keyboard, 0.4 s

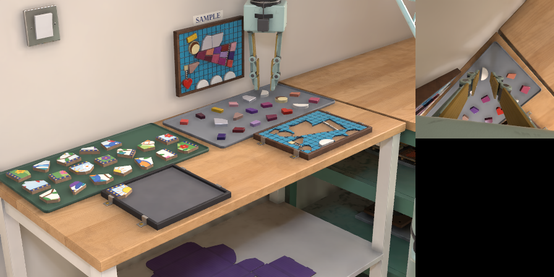R 158 674 2000, 0 100 0, 98 0 -20, 36. Camera 723, -1 39 92, 100 2 0

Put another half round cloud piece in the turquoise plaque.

> f6
